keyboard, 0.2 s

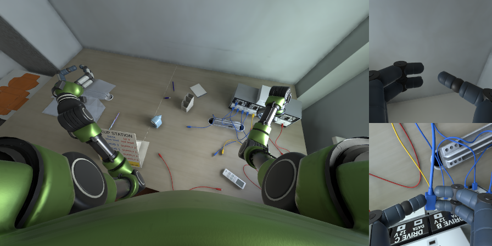R 515 731 414, -13 99 10, -83 -17 54, 10, tips 0 -14 128, 12 14 130, -12 13 130. L -435 340 440, 9 -13 99, -99 -12 8, 20, tips 0 19 129, 12 -18 130, -12 -18 130. Base. Head 0 62. Camera 1654, -1 89 46, 100 1 0

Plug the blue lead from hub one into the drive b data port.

R> a12 f11 w40 i3 q6 x10 thumb 0 1 -1 index 0 -1 -1 middle 0 -2 -1
